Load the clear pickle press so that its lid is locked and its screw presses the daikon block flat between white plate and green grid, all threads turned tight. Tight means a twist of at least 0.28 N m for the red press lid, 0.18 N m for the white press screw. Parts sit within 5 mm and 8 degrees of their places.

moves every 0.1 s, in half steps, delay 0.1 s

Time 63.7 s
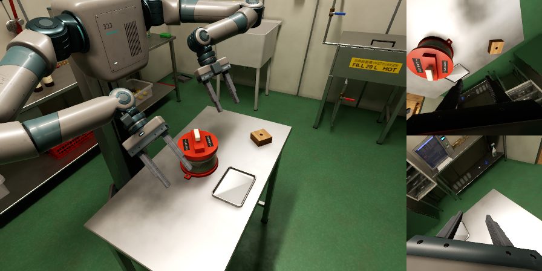C538 R479628363559567455419551470070e375574338 L522619445542579456582487556068e548559542

L548500514474488488500
L540506504477490491500
L529514496483494492500
L520514494
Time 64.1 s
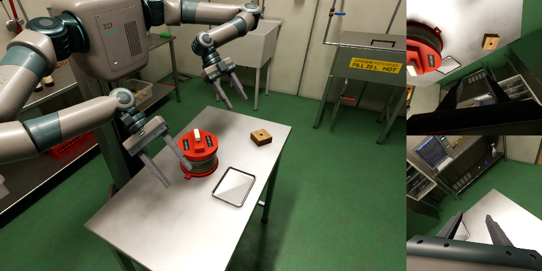C538 R479628363559567455419551470070e375574338 L530619448549570449578490562068e547563549

L509510496495498497500
hold
hold
hold
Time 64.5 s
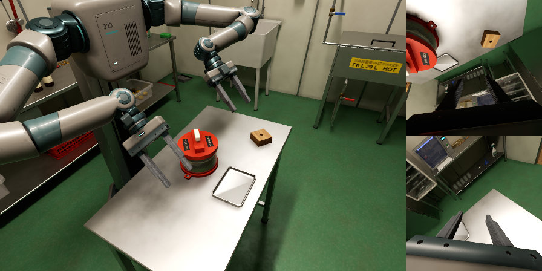C538 R479628363559567455419551470070e376574338 L532621447552567447577491564068e547567551

hold
hold
hold
hold
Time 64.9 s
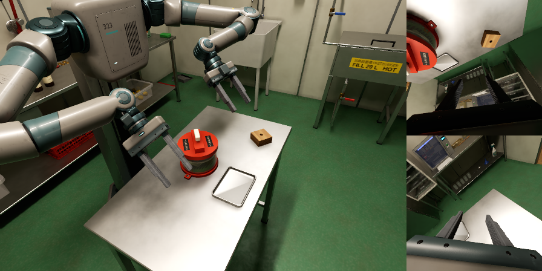C538 R479628363559567455419551470070e376574338 L532621447552567447576492564068e547567551

hold
hold
hold
hold
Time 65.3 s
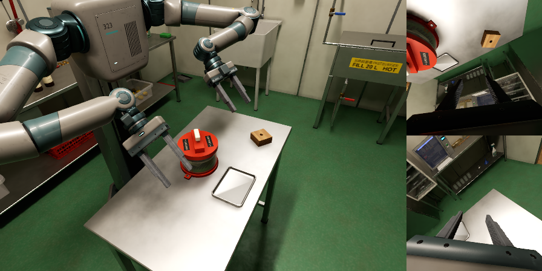C538 R479628363559567455419551470070e376574338 L532621447552567447576492564068e547567551

done
